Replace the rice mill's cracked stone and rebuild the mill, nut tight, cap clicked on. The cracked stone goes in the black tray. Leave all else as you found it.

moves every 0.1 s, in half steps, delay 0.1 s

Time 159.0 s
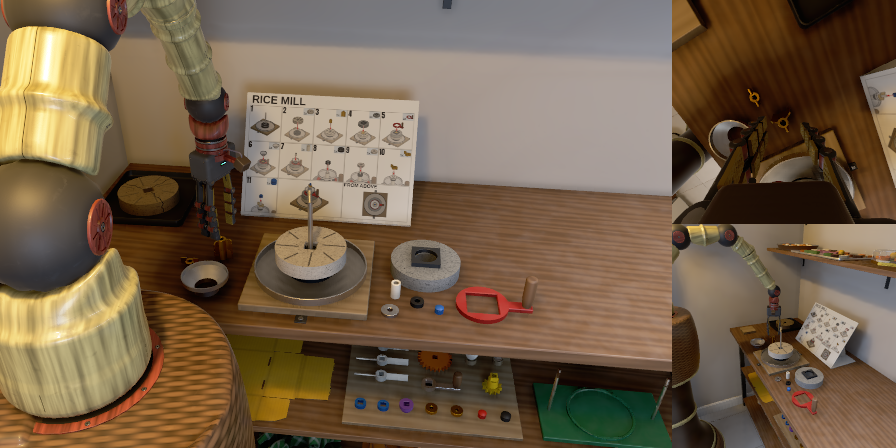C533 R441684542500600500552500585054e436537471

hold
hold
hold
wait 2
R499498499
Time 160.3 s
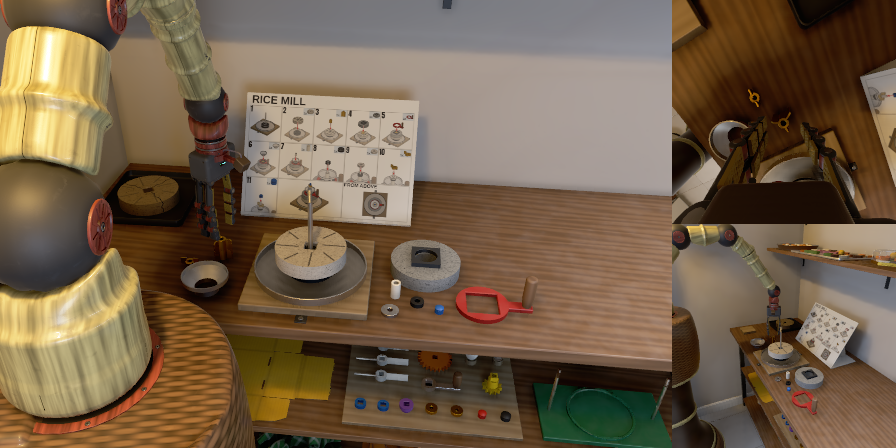C533 R440685541500600500553500585054e436537471

R498526496500512500500
R500532497501510501500
R500530497501508501500
R501526496
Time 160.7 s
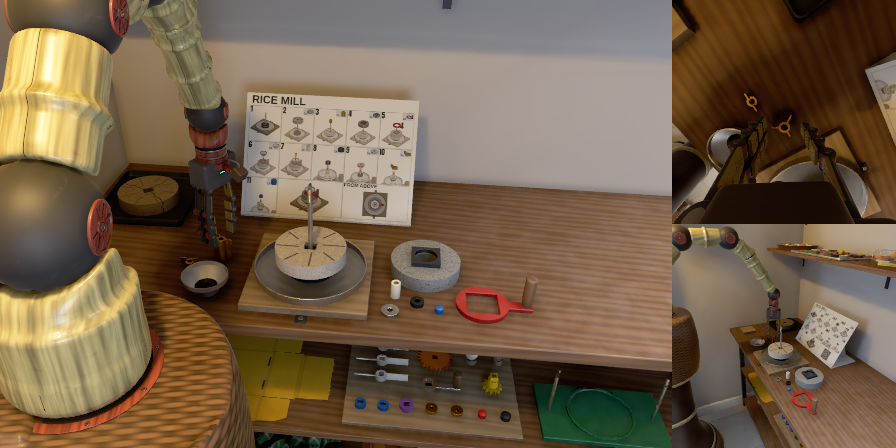C533 R440691541500600500560500580054e436542473

R500514497
hold
hold
R500496497500500500460
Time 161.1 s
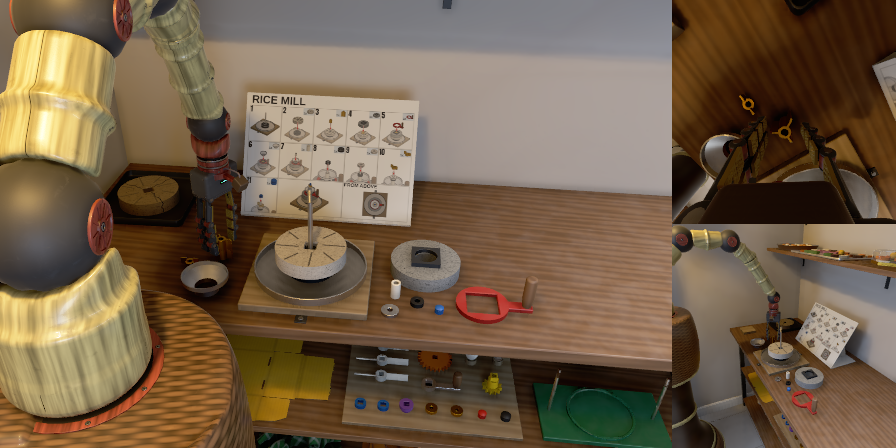C533 R440694541500600500561500579054e436544473

R500496497500500500460
R501496499500500500460
hold
hold
R500498497500500500460
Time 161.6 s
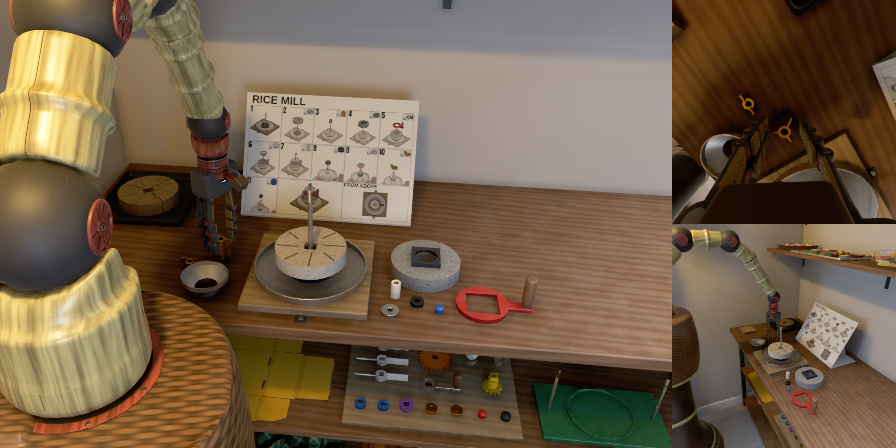C533 R440694541500600500561500579046e437544474

R500498497500500500460
R500496497500500500466
hold
hold
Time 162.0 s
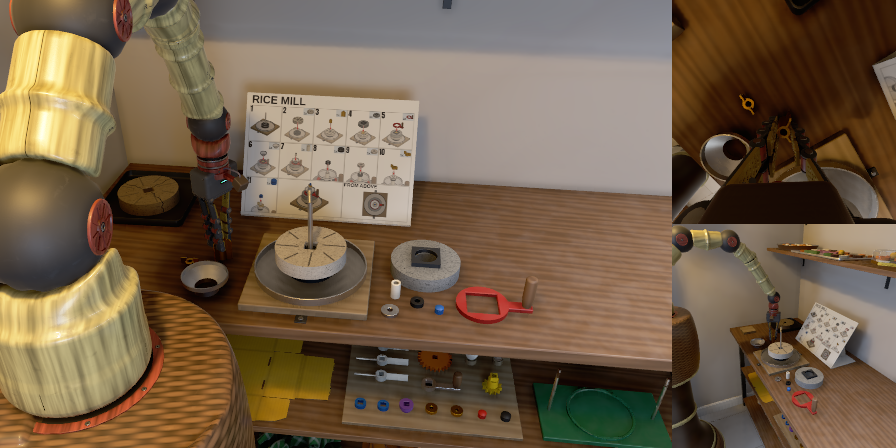C533 R440694541500600500561500579018e437544474

R499496499
hold
hold
hold
R500474497
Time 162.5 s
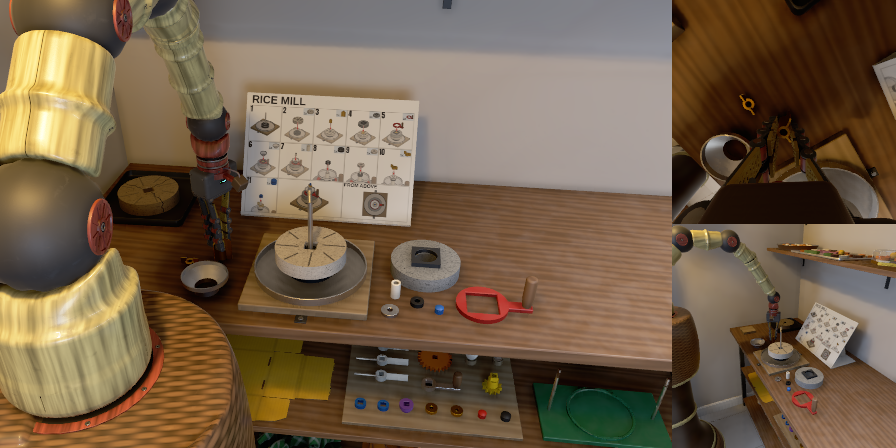C533 R440694541500600500561500579017e436544474

R501446499
R503416500
R504400496
R506390497
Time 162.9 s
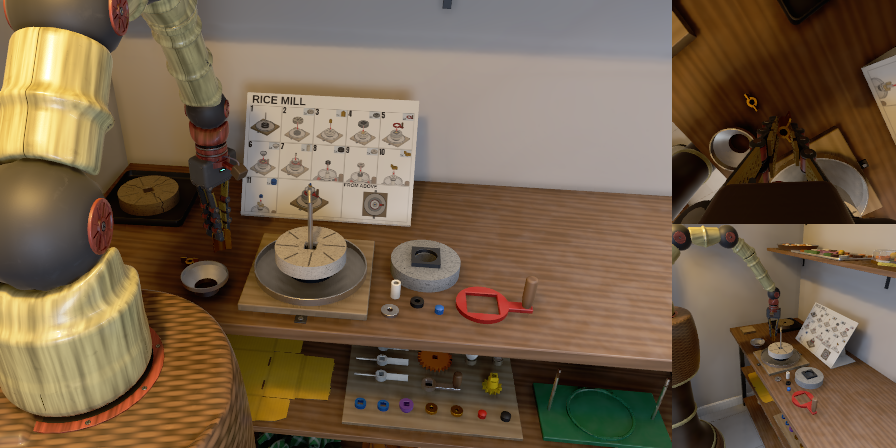C533 R440683541500600500561500579017e436533469

R510390496
R514390494499498499500
R521390492
R529392489500498500500
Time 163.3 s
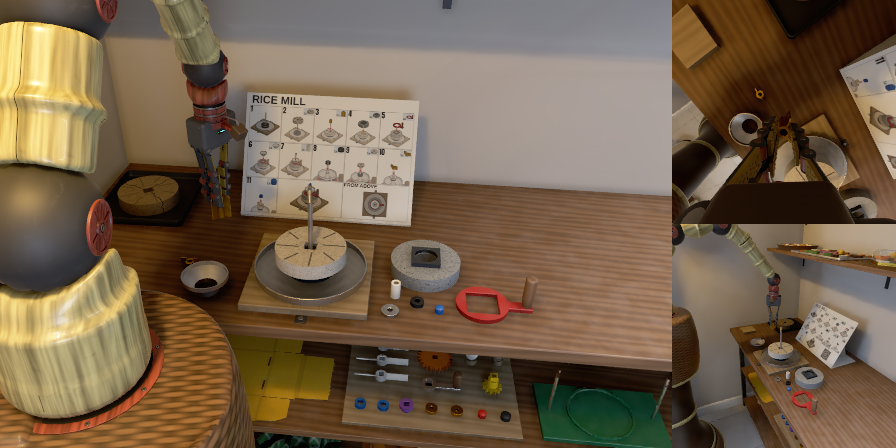C533 R442663540500600501560499580017e437522463

R539396488499498501500
R553406482499496501500
R566416477
R580438471499496499500
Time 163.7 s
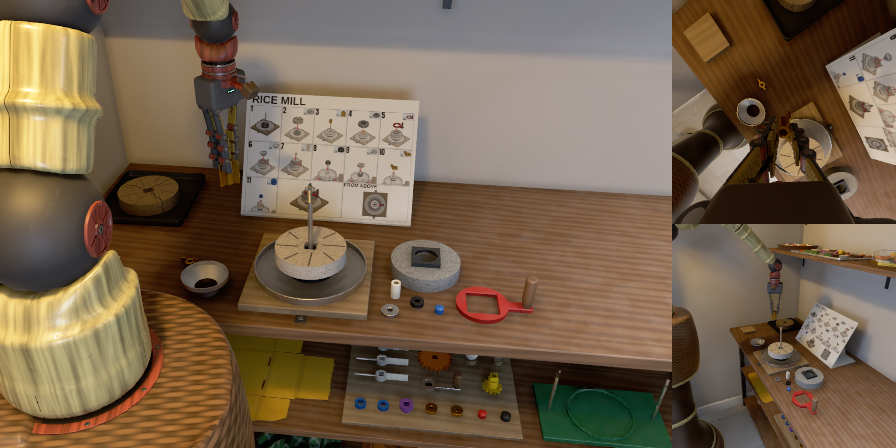C533 R452640537500600501558500581017e442507451

R593456470499494499500
R600478465499494499500
R601490467500494500500
R595500467500494500500
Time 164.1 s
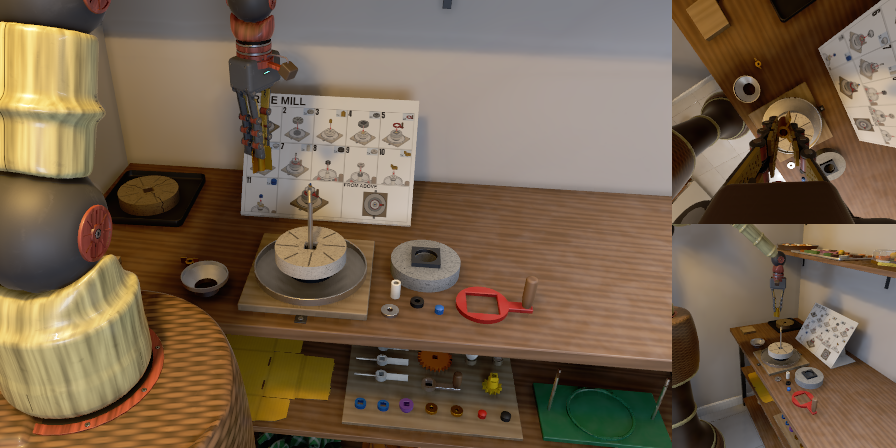C533 R471633531500600500555500583017e451504446

R586506469499494499500
R558514478500496497500
R529520487
R507512493
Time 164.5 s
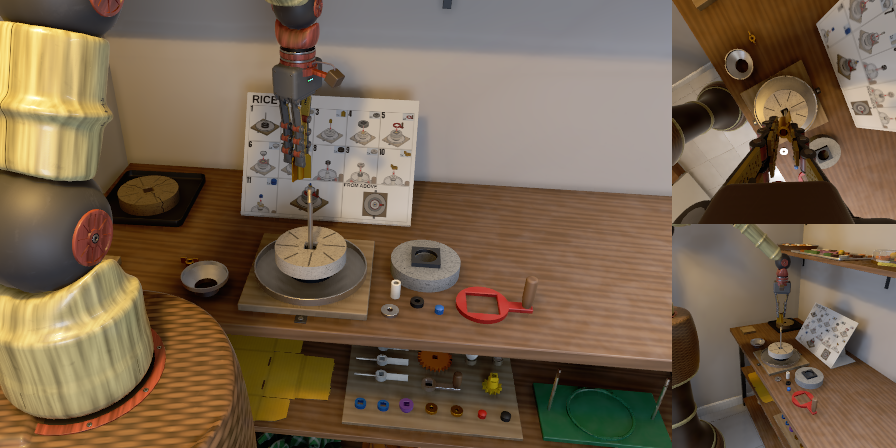C533 R487636526499600500552500585017e457506446

R498502496
hold
hold
hold
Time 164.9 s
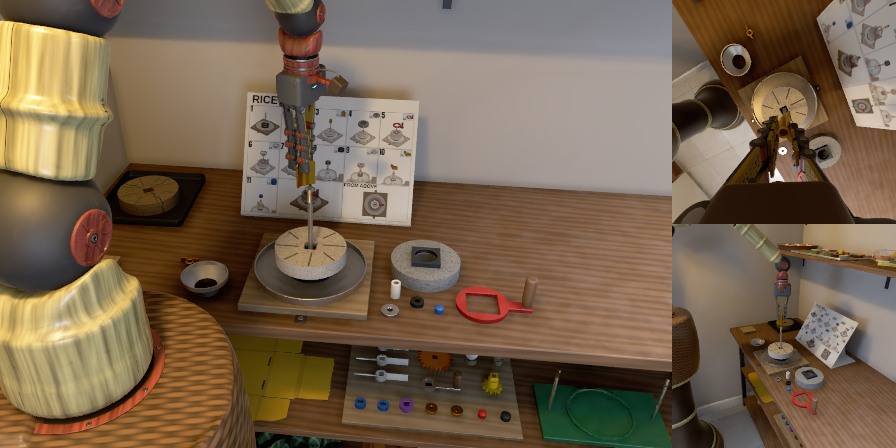C533 R487637525500600500552500585017e457506446

hold
hold
hold
hold
hold
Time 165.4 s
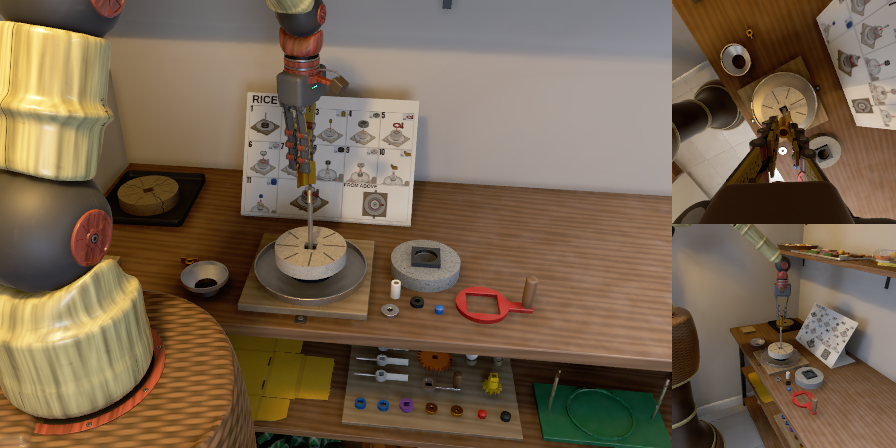C533 R487637525500600500552500585017e457506446

hold
R497494497
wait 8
R498496496
R503496494
R507498493
R510498493
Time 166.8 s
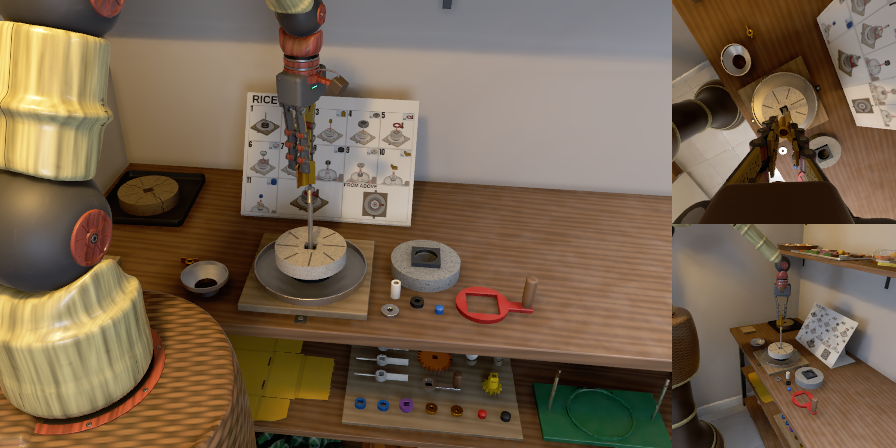C533 R488637525500600500552500585017e458506445

R510500493
R506502494
R503504494
R500506494
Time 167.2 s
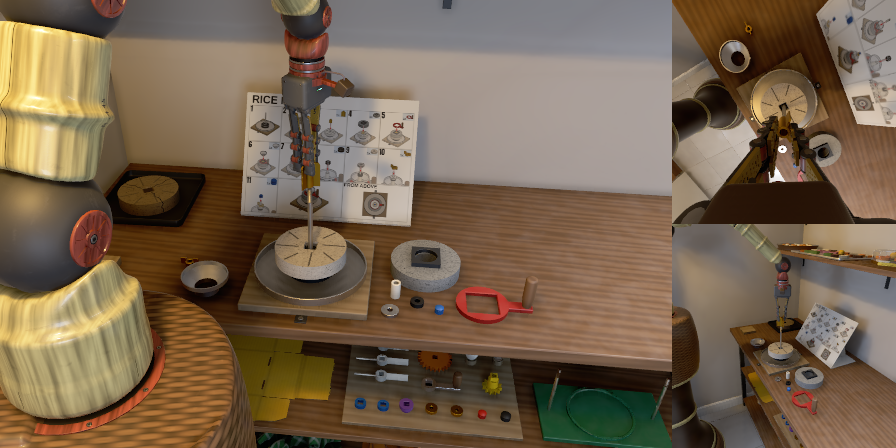C533 R490639524500600500553500585017e459506446

R498506496
R497508497
R497506497
hold
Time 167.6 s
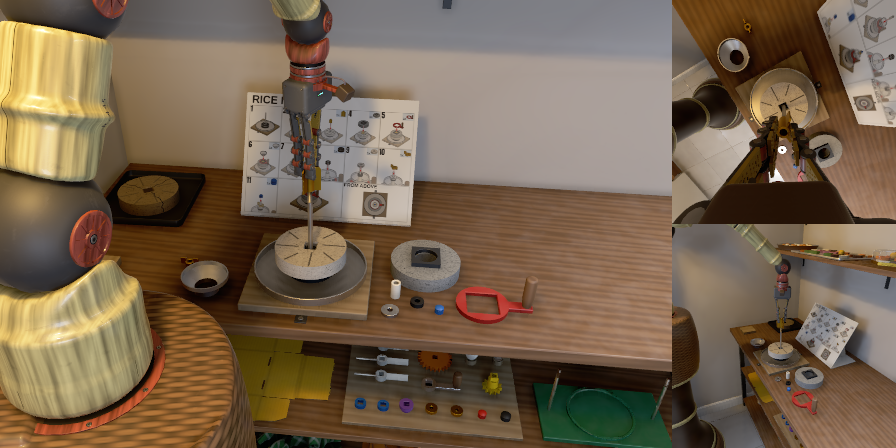C533 R490640524500600500552500585017e459507446

hold
hold
R497516497
R497540497
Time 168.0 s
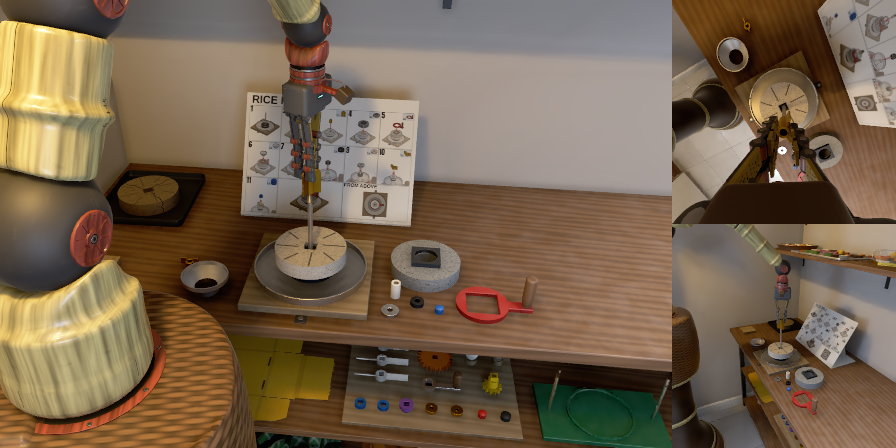C533 R490641524500600500552500585017e459508447

R497558497
R497562497
R497566497
R497566497
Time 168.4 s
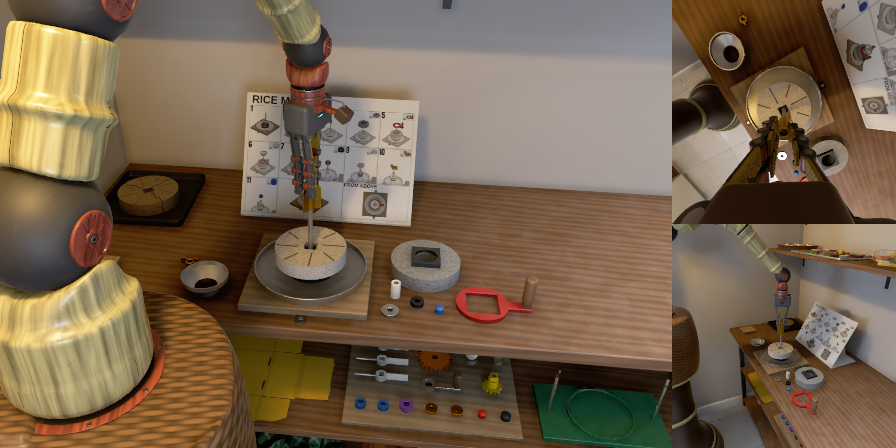C533 R490654524500600500552500585017e461516452

R498562496
R497556497
R497542497
R497530497
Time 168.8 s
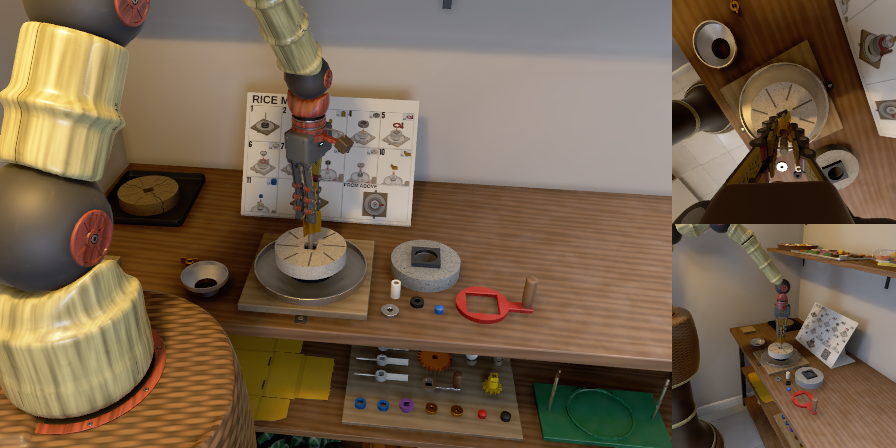C533 R490668524500600500553500585017e463523457

R497522497
R497520497500500500536
R497510497
hold
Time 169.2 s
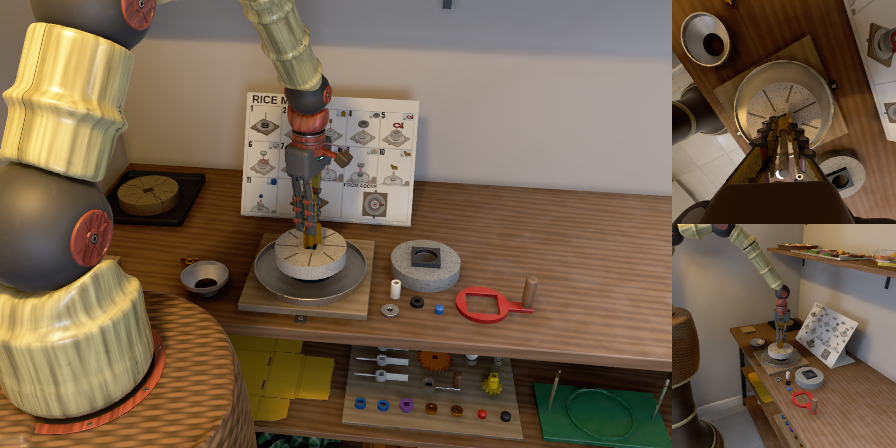C533 R490673524500600500553500585017e464526458

hold
hold
R498496496
hold
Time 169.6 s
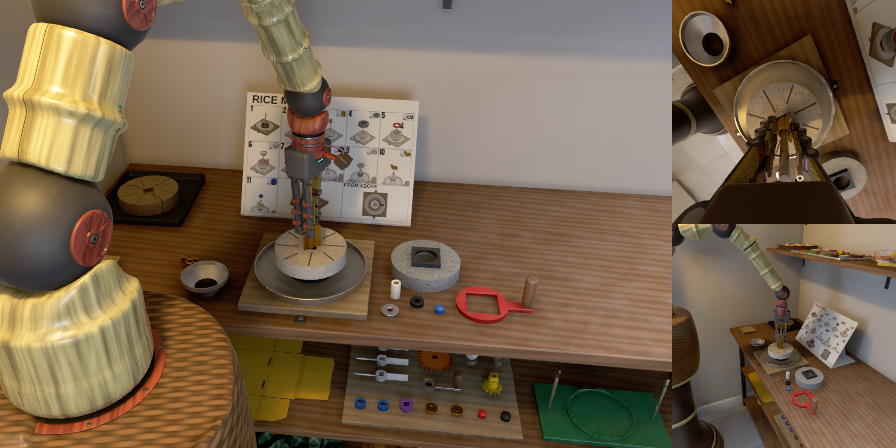C533 R490673524500600500552500585031e464526458

hold
hold
hold
R497492497
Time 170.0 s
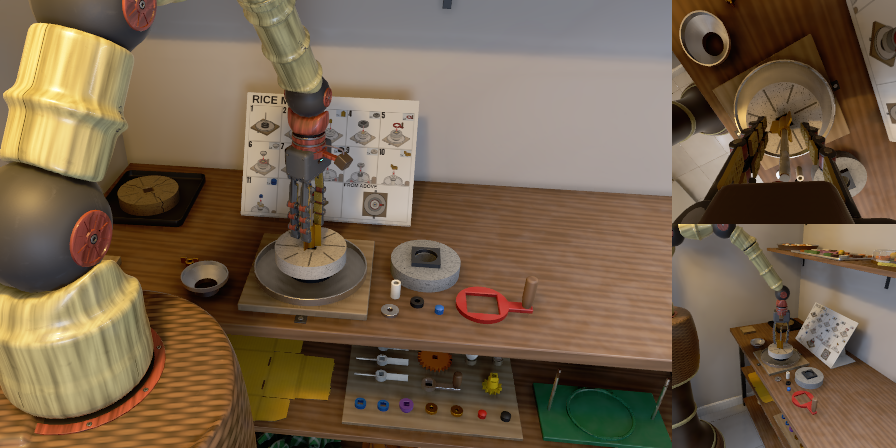C533 R490673524500600500553500585054e464526458

R497472497
R499448499
R499420499
R499402499
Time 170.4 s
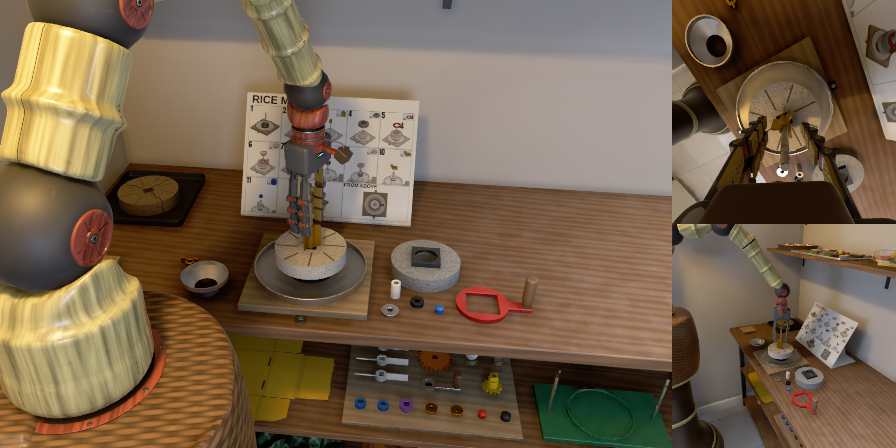C533 R490667524500600500552500585054e462520455

R499390499
R504394498500498500524
R534416502500492500500
R569444506499486501500
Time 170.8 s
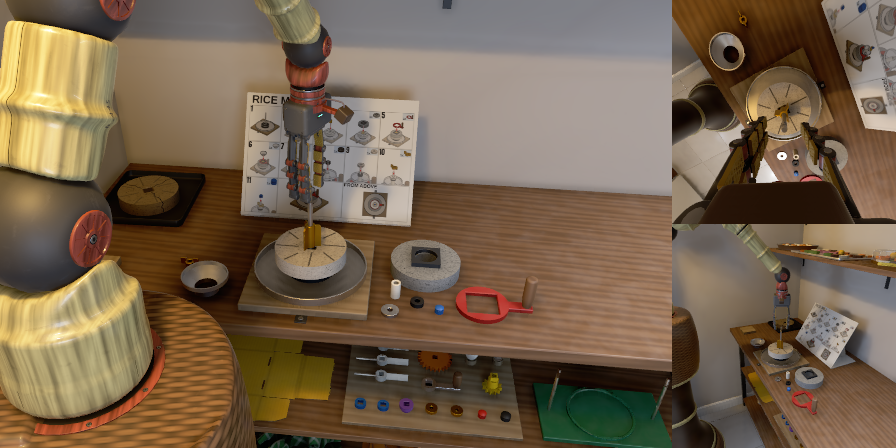C533 R491646524500600501551499586054e461509447

R595474508499482501500
R605496509499480501500
R606504508499480499500
R605504506500480497500
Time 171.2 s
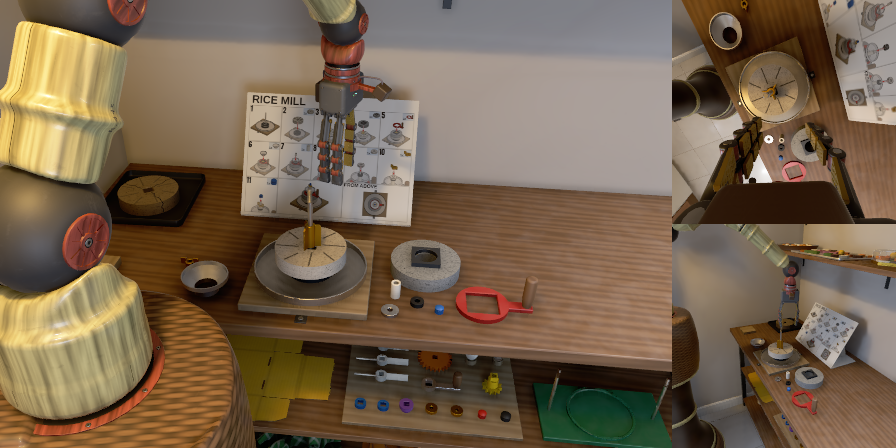C533 R511642526499600500539501592077e472515449

R602508506501478499500
R599518506501478499500
R593536507501480499500
R588552507501484499500
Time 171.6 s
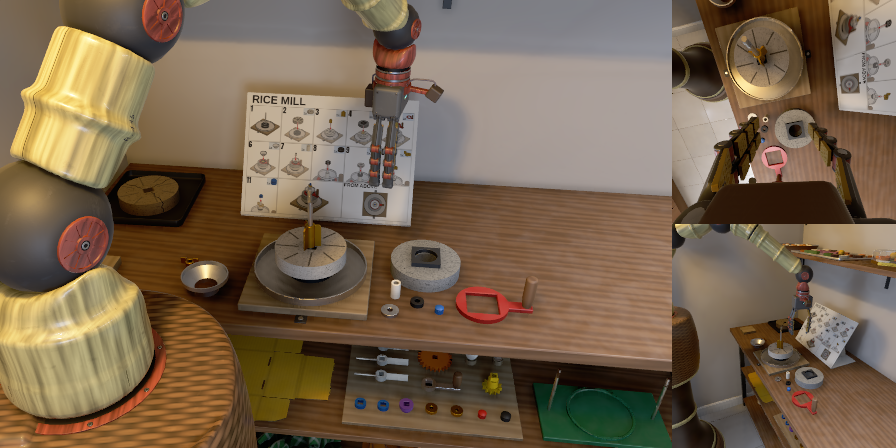C533 R533645528499600500525501597078e484526453

R574570504501486499500
R560582504503488497500
R541592501503490497500
R528596499503494497500
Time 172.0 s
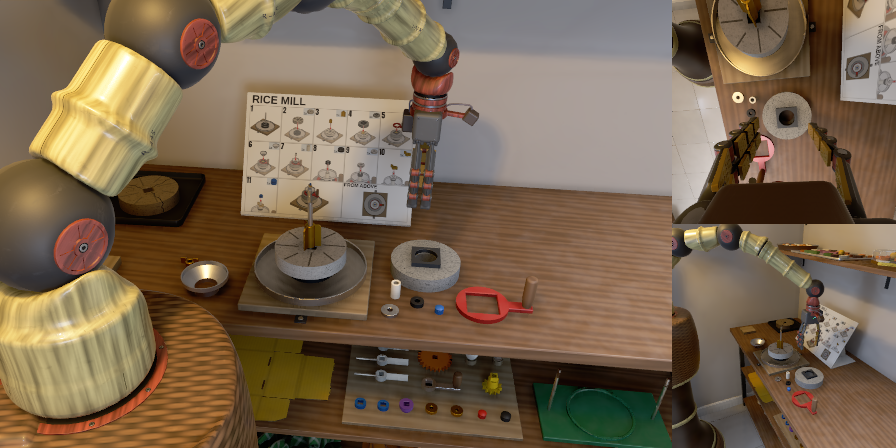C533 R548661530499600500515501599078e493543457

R516596498
R507590498500498497500
R501568499
R496544499
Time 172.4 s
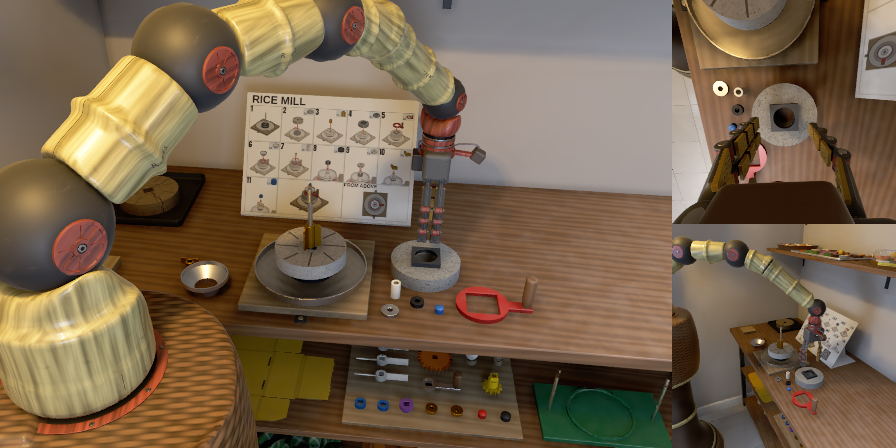C533 R552679530499600499512501599078e496555459

R496518499
hold
hold
hold
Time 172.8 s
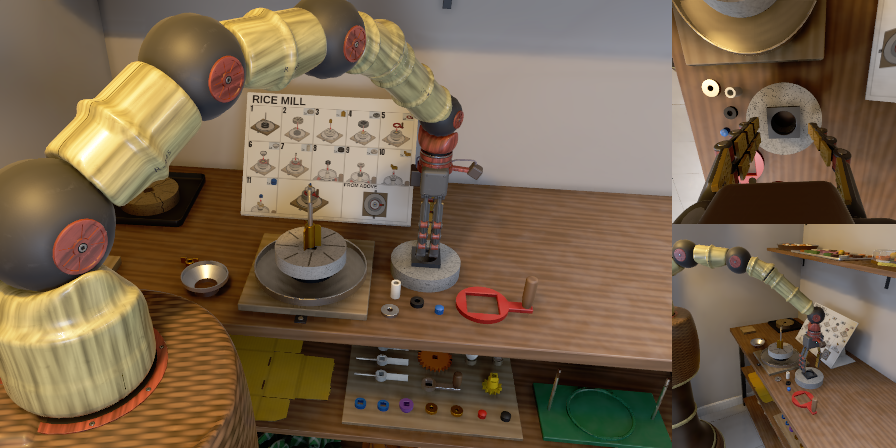C533 R552685530500600499512501599078e497559460

hold
hold
hold
hold
hold
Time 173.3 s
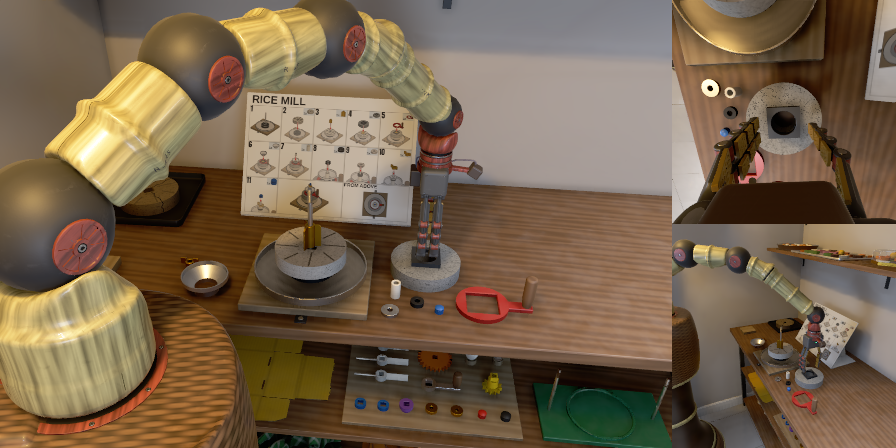C533 R552685530500600500512500599078e497559460

R498510496
R500522494
R500530494
R501524499
R497522497
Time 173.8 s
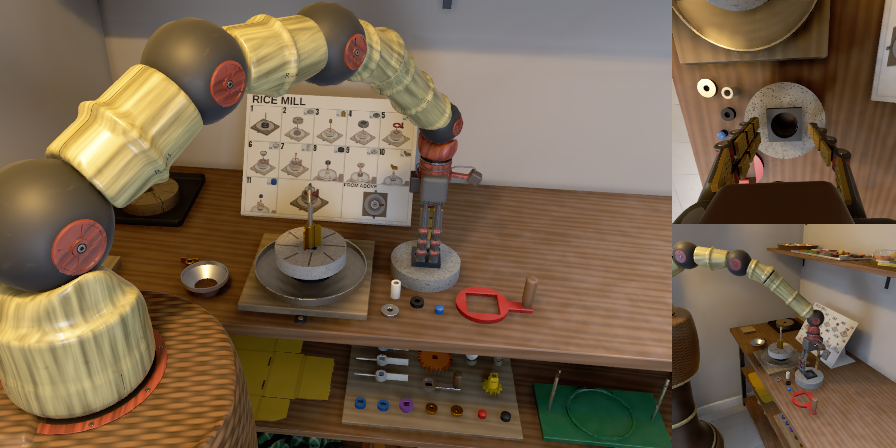C533 R552691530500600499512501599078e498564461

R497516497
R497508497
hold
hold
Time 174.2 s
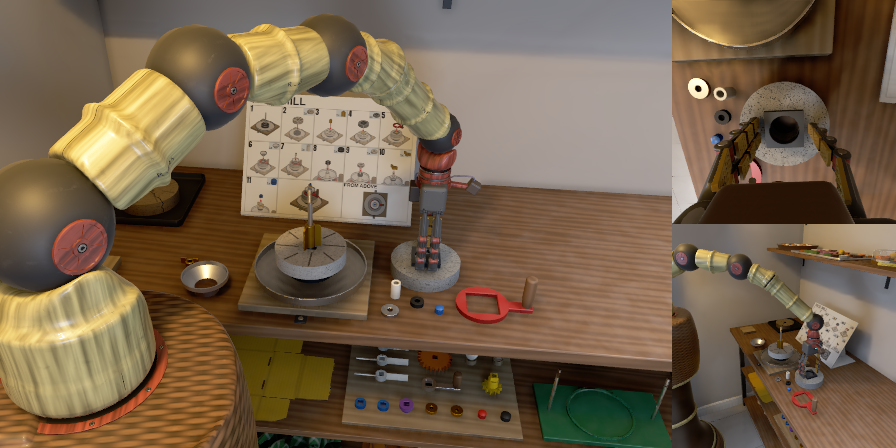C533 R552694530500600499512501599078e498566461

R498496496501500499460
R497496497501500499460
R497496497500500500460
hold
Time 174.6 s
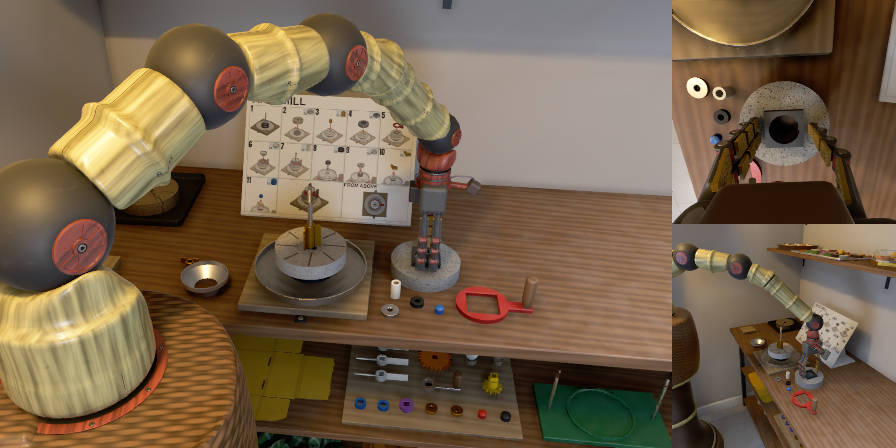C533 R552694530500600500512500599077e498566461

R498496496500500500460
R500494497501500501460
R498494496501500501460
R498494496501500499490
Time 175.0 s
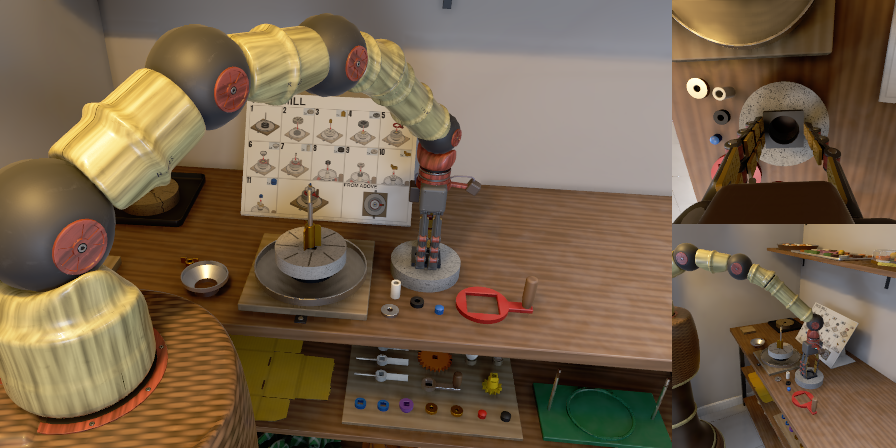C533 R552694530500600500512500599061e498566461

R497494497501500499490
R497494497501500499490
hold
hold
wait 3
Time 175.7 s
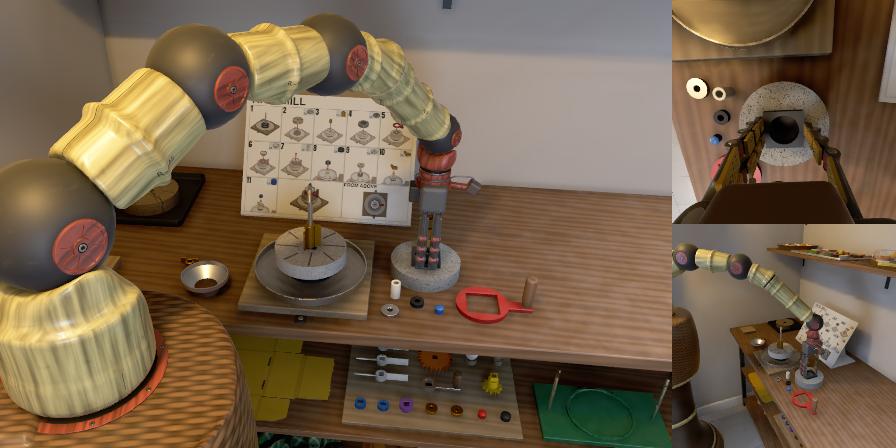C533 R552694530500600500512500599061e498566461

R498470496500500500500
R497444497
R499406501
R499370504
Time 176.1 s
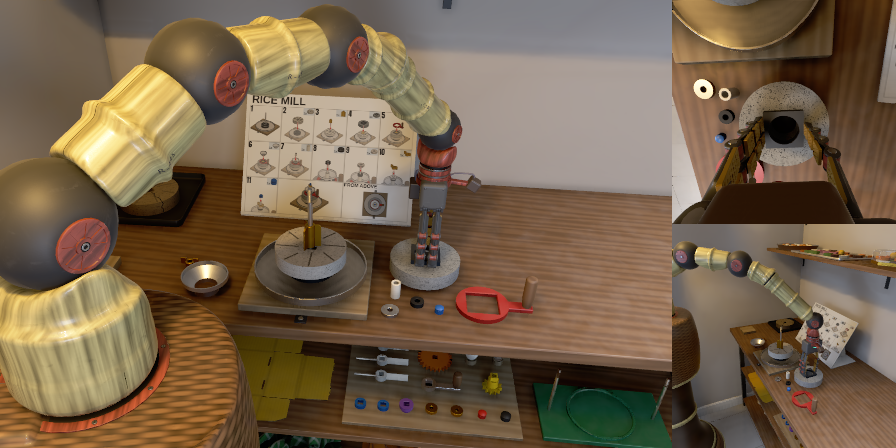C533 R552688529499600499512501599061e497559460

R494360500
R489366500
R482376499
R475378501
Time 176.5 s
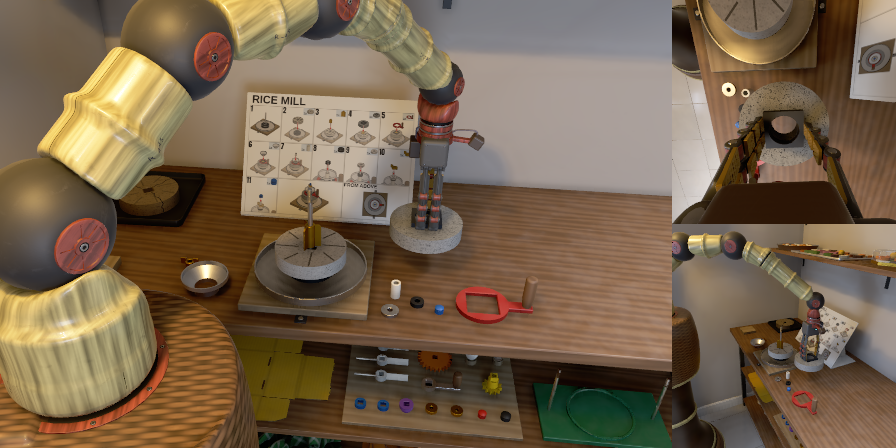C533 R549664529500600500512500599061e493541456

R465380499
R452384498
R436394494
R423406493
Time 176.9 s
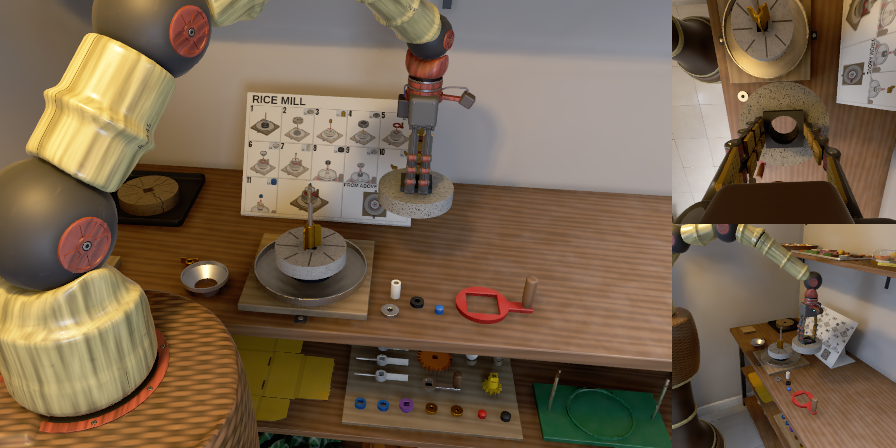C533 R540643528500600500512500599061e485525451

R411424492
R402442492
R395462491
R392474491
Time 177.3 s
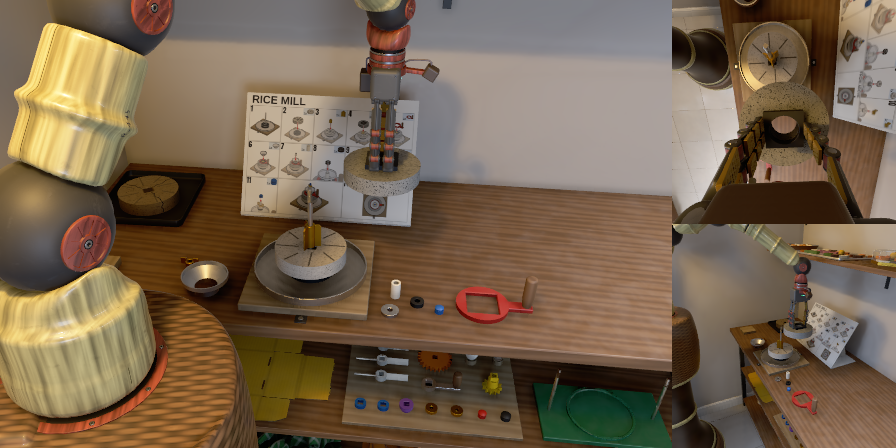C533 R520634526500600500512500599061e473512447

R391482490
R392486488
R398494488
R408506489
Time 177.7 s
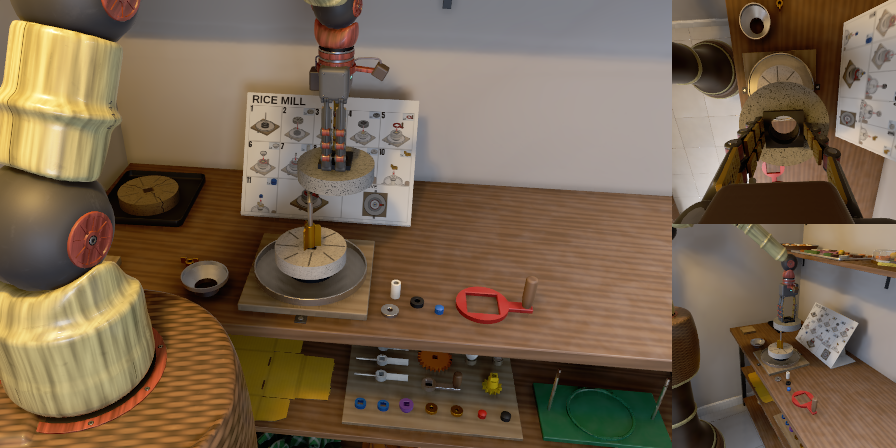C533 R498634524500600500512500599061e461505444

R440536493
R476562496
R499576499
R501574499
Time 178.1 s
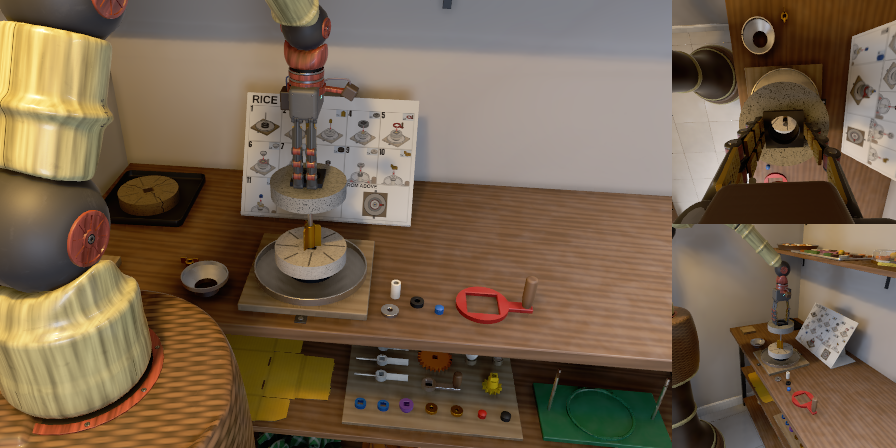C533 R490648524500600500512500599061e460511449

R498554496
R496530496
R496506496
hold
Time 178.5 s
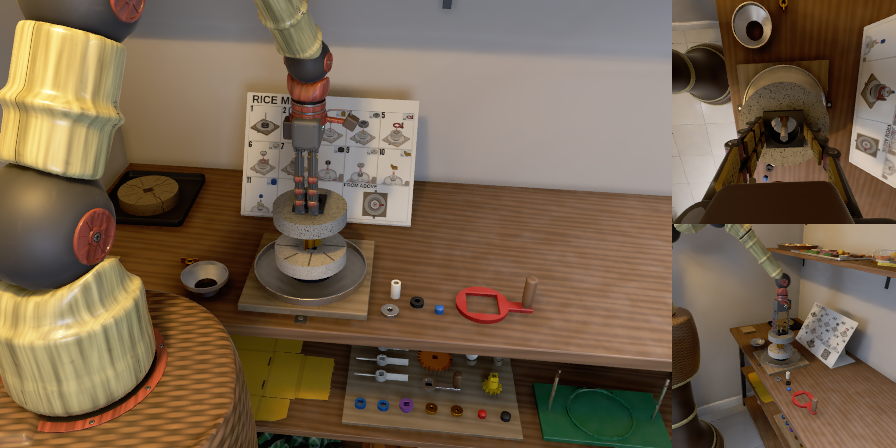C533 R490658524500600500512500599061e461516452

hold
hold
hold
hold
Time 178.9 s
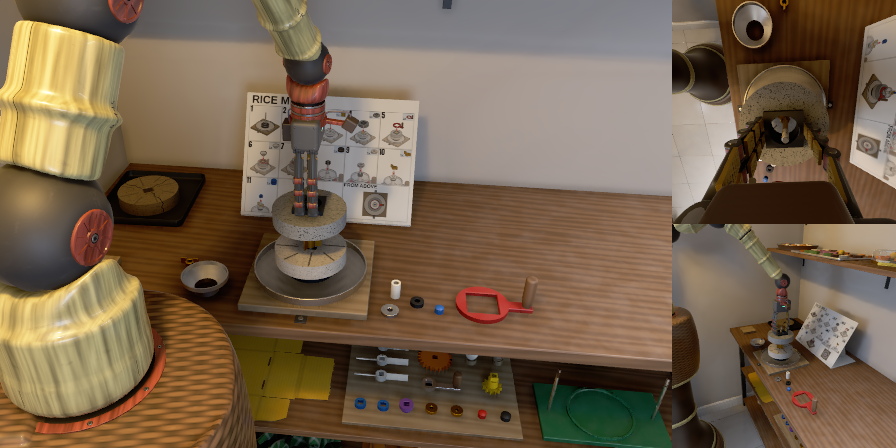C533 R490658524500600500512500599061e461516452

hold
hold
hold
R499506499
R500526500
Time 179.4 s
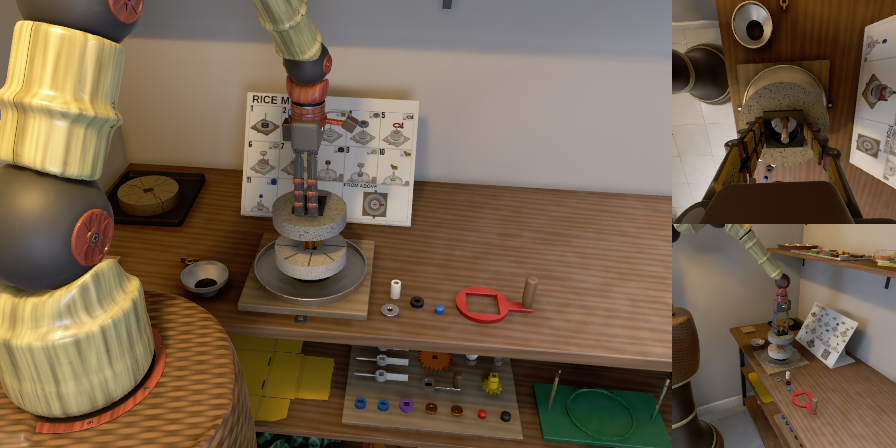C533 R490659524500600500512500599061e462517453

R499540499
R499538499
R497528497
R497518494
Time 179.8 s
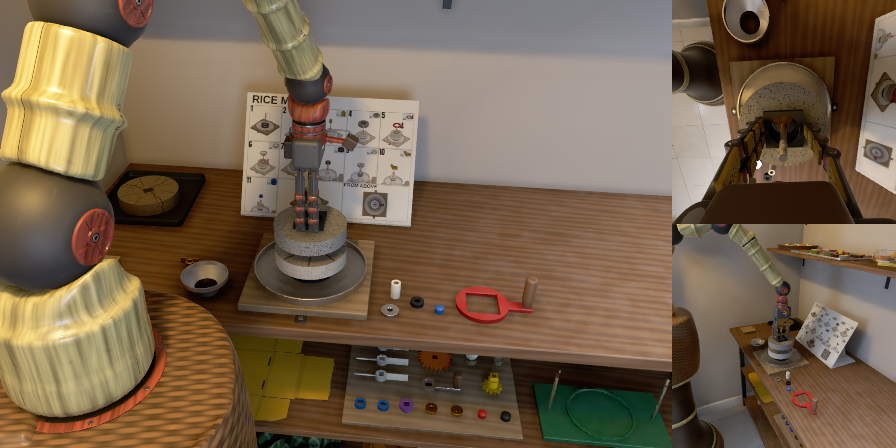C533 R490670524500600500512500599061e463523457

R498510496
R498516496500500500516
R499508499
hold
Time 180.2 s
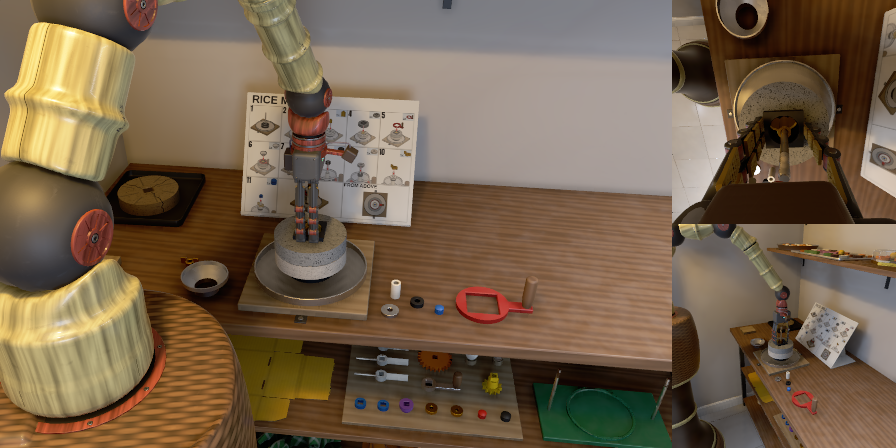C533 R490674524500600500512500599061e464526459

hold
hold
R497500494500500500500
hold
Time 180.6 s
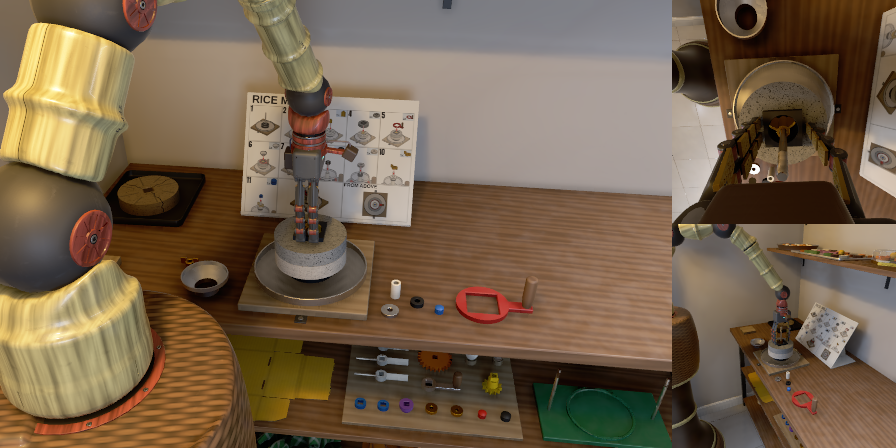C533 R490674524500600500512500599077e464526459

hold
R498494496
R498474496
R497448497
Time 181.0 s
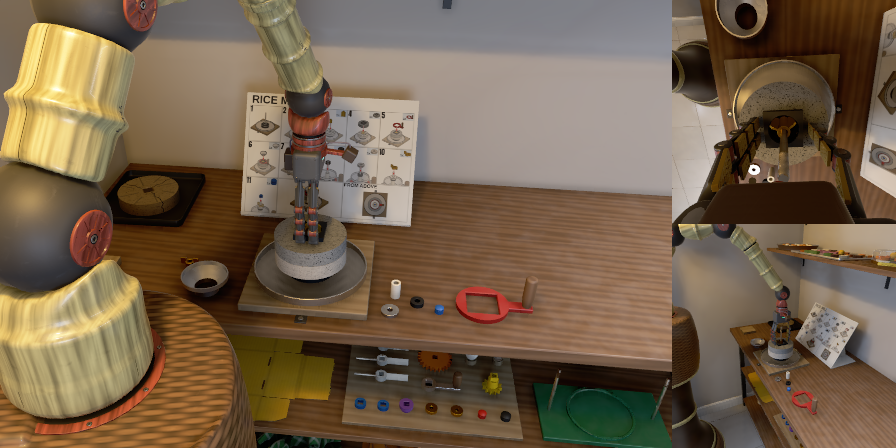C533 R490672524500600500512500599077e464525458

R497420497
R499400499
R499390499
R504392498500500500540
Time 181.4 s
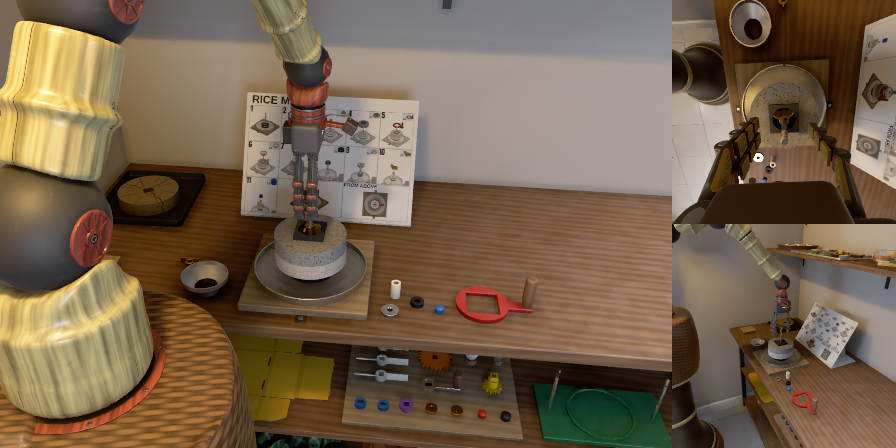C533 R490654524500600501512499599077e461514451

R532414489499500501540
R565440479497500500540
R590472473499500501540
R600490471500500500539
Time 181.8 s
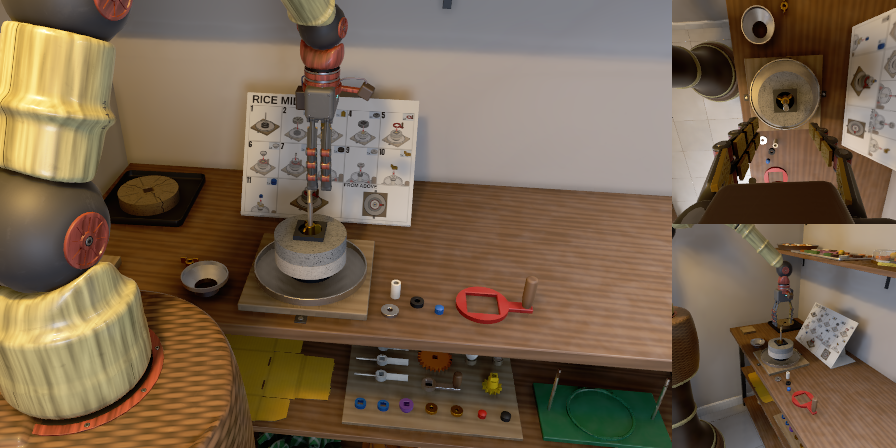C533 R502641521500600500512500599086e465508445

R604500470
R601500470
R600500468
R600500468
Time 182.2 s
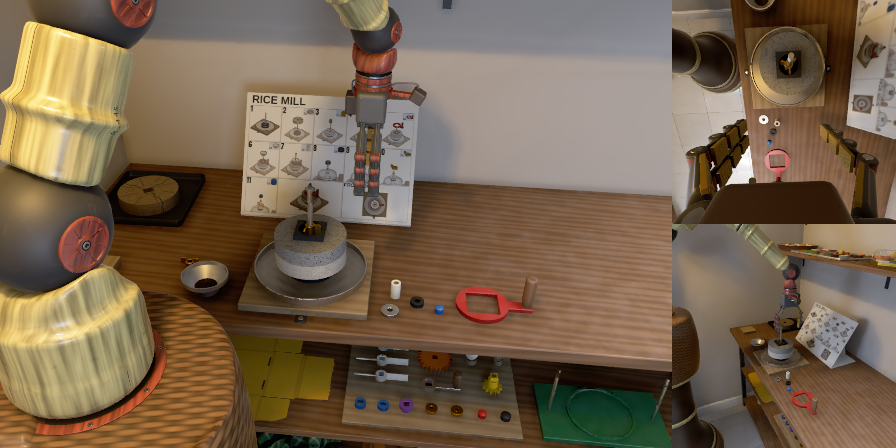C533 R524642515499600500512500599118e476512443

R601502470
R600508468
R598516470
R597524471
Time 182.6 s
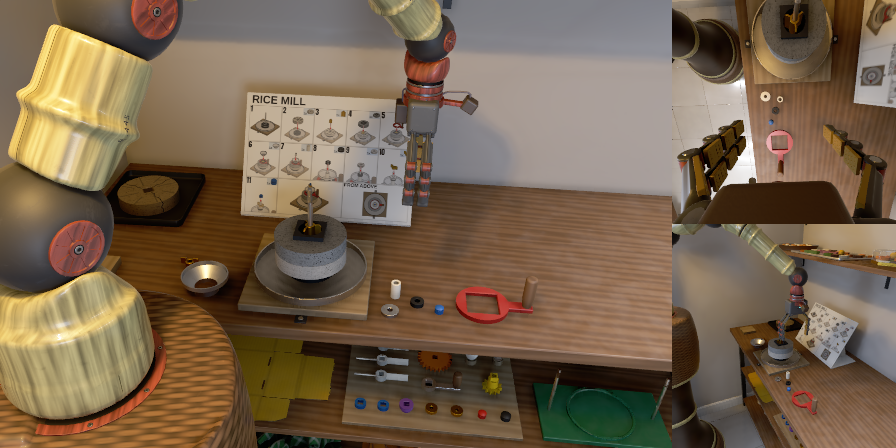C533 R545644509499600500512500599118e488518442

R593536473
R587548473
R579560473
R569570477
